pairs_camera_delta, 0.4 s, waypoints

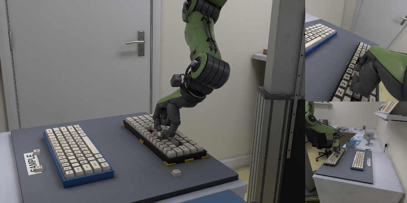R 23 88 852, -24 96 17, -45 -27 85, 5, tips 18 31 106, 18 58 108, 7 44 68, -10 42 61. Base. Camera 364, 1 -96 -28

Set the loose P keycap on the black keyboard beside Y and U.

position x=+1 y=+5 z=+1 rotation rx=-0.2 ry=+0.2 rz=-0.4 grip=-2 thumb thumb_x=+0 thumb_y=+1 thumb_z=+0 index index_x=+0 index_y=-3 index_z=-2 middle middle_x=+0 middle_y=+0 middle_z=+0 ring ring_x=+0 ring_y=+0 ring_z=+0 | base forward=+0 left=+0 turn_left=+0.0
